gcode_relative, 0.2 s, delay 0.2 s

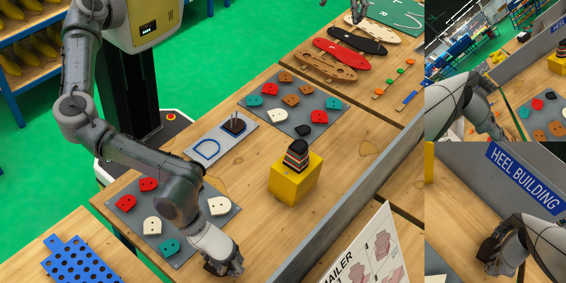R 829 -444 830, 0 0 -100, 98 21 0, 55, tips 12 13 134, 26 84 135, 7 85 135, -11 44 66. L 646 261 1129, 0 0 -100, -100 0 0, 104, tips 9 10 133, 26 -112 135, 7 -113 135, -11 -44 71. Base. Camera 1171 -839 1837, -46 49 -74, 73 68 0

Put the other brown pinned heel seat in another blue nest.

T1 G91 G1 X-27.3 Y25.3 Z4.4 A-0.2 B-0.1 C7.8 S40.6
T1 M100 (ring) 0.0 0.3 -2.0
T2 G91 G1 X-0.3 Y-0.2 Z0.2
